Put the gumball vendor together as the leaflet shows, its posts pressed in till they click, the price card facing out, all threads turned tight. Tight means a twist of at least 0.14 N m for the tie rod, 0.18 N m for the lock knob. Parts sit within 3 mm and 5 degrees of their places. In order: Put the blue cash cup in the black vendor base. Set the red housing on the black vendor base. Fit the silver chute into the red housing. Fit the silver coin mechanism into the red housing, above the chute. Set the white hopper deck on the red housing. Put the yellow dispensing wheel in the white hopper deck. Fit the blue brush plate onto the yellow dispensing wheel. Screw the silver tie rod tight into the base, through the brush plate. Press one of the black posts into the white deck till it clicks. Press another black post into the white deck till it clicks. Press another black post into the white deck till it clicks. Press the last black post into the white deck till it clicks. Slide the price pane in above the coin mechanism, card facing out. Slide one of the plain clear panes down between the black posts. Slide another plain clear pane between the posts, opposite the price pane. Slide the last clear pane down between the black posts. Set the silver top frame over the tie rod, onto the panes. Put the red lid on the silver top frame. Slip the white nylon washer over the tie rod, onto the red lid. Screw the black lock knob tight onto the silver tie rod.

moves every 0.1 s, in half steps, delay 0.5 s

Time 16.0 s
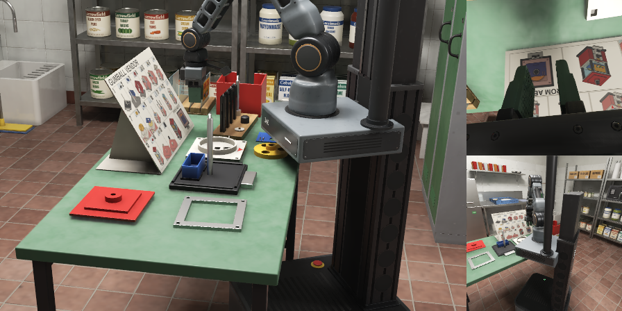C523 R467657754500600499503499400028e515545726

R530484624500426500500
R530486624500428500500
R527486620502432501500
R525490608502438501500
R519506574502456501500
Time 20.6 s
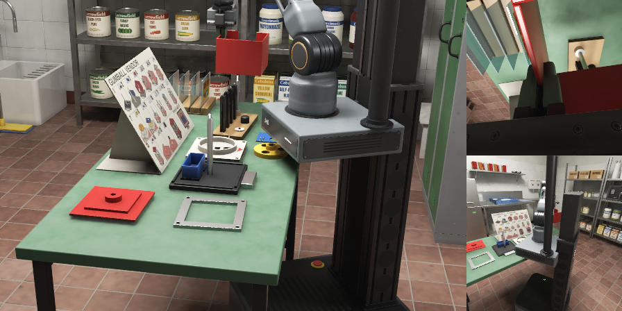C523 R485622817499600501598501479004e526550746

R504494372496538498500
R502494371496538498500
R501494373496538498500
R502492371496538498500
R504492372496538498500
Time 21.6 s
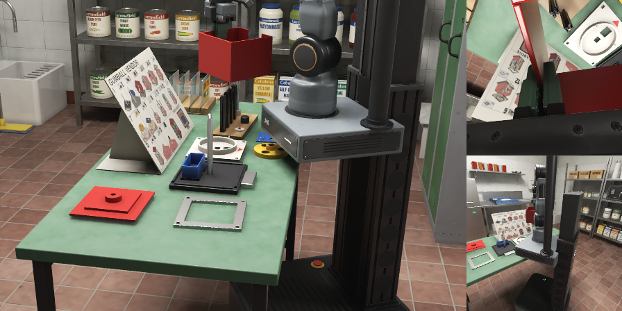C523 R485610752498600502560502420004e549530704

R501494373496536500500
R501498373496536500500
R503520378494536499500
R501548391494532499500
R500580418496524500500
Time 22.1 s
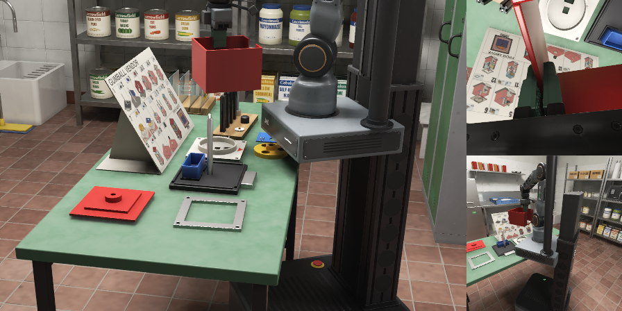C523 R485609717499600502526502404004e563531699

R500606445496516500500
R500620470
R501622487496502500500
R500612496
R499598497497500501500
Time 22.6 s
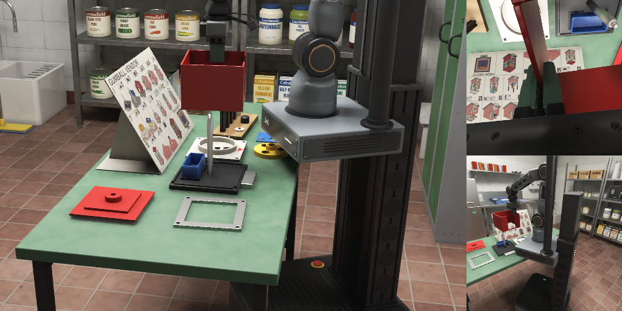C523 R484616683499600502490502401004e556530702

R498574499
R500550500
R502524501
hold
hold
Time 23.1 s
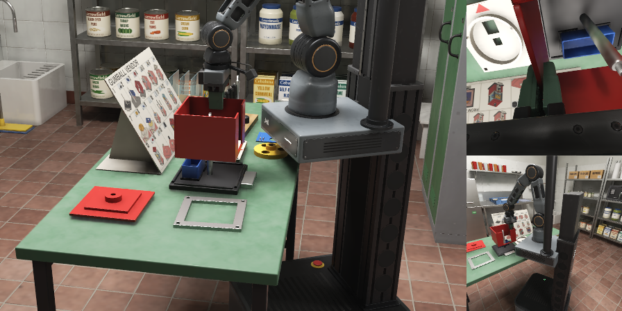C523 R484648677500600501484501401004e533533693

hold
R496500498496500500500
R495504497493500501500
R496508498
R500510500
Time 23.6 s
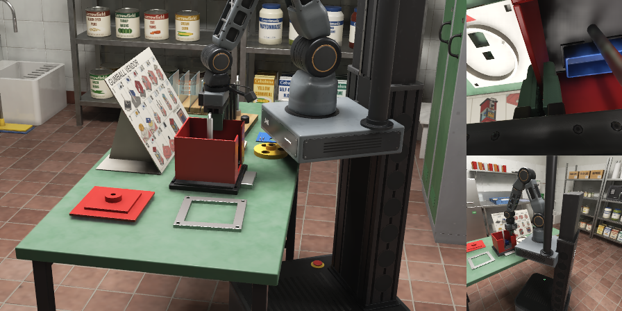C523 R484657677500600501484501401004e526536691

R501510498
R501508498
R499506497
R499504497
hold
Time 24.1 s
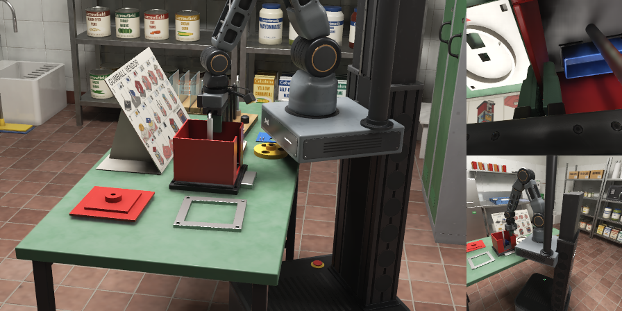C523 R483660677500600499484499401004e524537691

hold
R498496499497500501500
hold
R501498498
hold
R500496500
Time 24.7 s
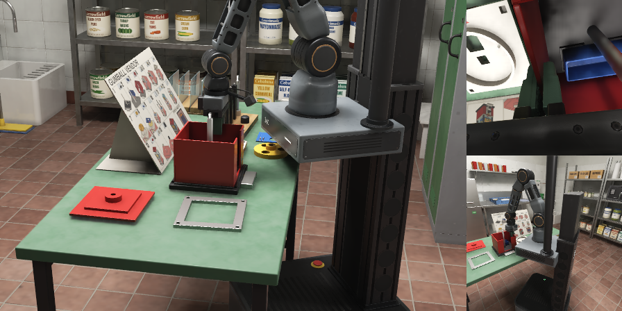C523 R484661677499600498484498401004e523537691

hold
hold
hold
R499502497501500498514
R500504496
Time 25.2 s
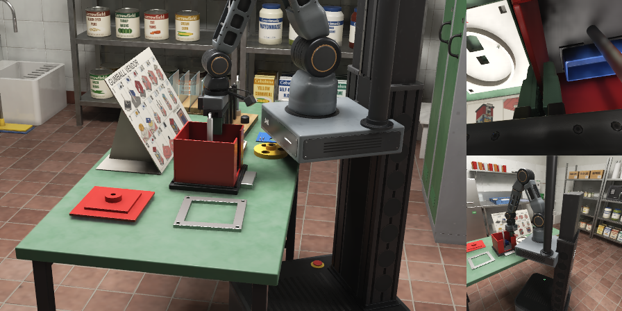C523 R484661677499600498484497401004e523537691

R500504496
R501502498498500499500
hold
R500500500
hold
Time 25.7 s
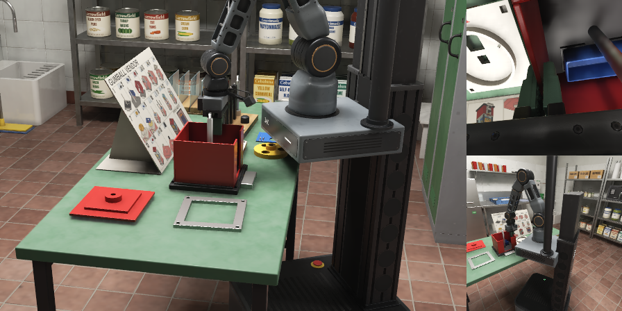C523 R484661677500600500484500401004e523537690

hold
hold
R500486500
R500470500
R500454500
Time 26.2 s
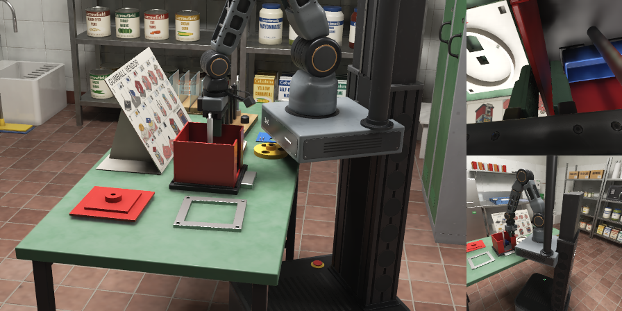C523 R483661677500600499484499401018e522537690

R500444500
R500450500
R500466500
R500484500
hold
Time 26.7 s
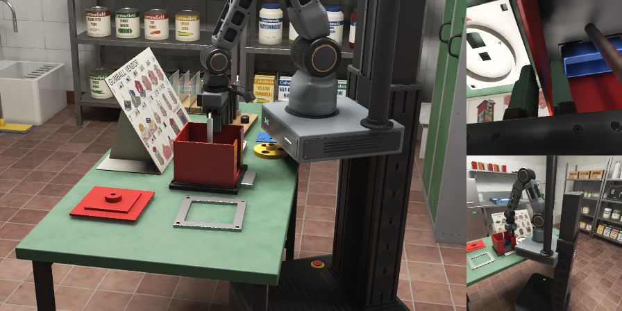C523 R483657677500600499484499401018e525536691

hold
hold
B493500493
B481500480
B468501464
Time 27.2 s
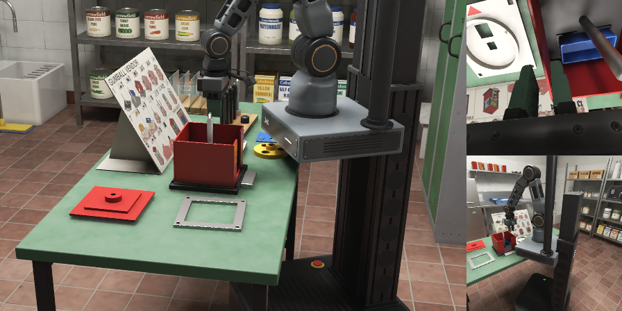C523 R484647677500600499484499401018e535533695

B457502452
R501500503 B448503444
B442503439
B439504436
B439504435
R500500500500502500500 B442503439
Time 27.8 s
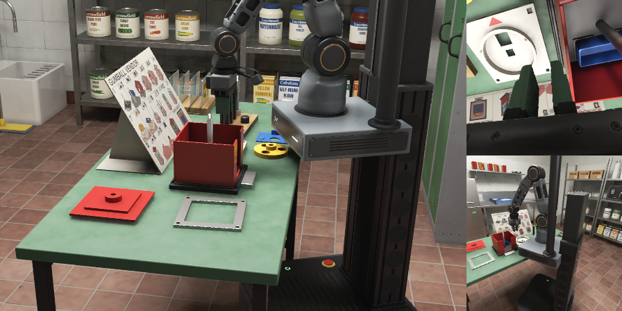C523 R493647688500600499474499403018e546533701

B448503447
R498500499 B457502455
B468501467
R496500498 B481501481
hold
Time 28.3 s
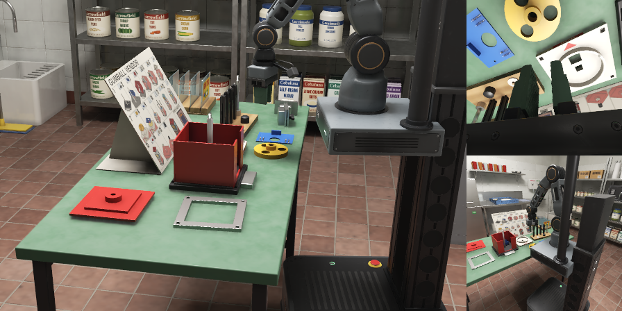C523 R521647712500600499454499411018e572533711

R496500498500498500500
R498500499
hold
hold
hold
